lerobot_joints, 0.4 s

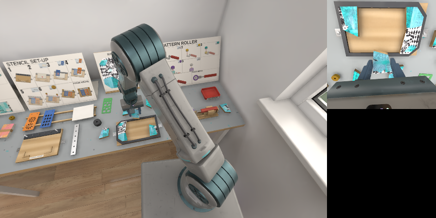R joints -39 41 -8 109 11 30 11, 471 260 872, 1 1 -100, -20 98 1, 46. Torso joints 563. Base. Camera -5 143 1564, 58 -6 -82, -10 -99 0
{"j1.pos": -38.6, "j2.pos": 40.7, "j3.pos": -8.2, "j4.pos": 109.2, "j5.pos": 11.0, "j6.pos": 30.4, "j7.pos": 11.3, "grip.pos": 42, "t1.pos": 562.7, "forward.pos": 0.0, "left.pos": 0.0, "turn_left.pos": 0.0}

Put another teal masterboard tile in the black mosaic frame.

{"j1.pos": -40.7, "j2.pos": 40.9, "j3.pos": -7.8, "j4.pos": 116.3, "j5.pos": 13.4, "j6.pos": 23.2, "j7.pos": 15.1, "grip.pos": 40, "t1.pos": 562.8, "forward.pos": 0.0, "left.pos": 0.0, "turn_left.pos": 0.0}
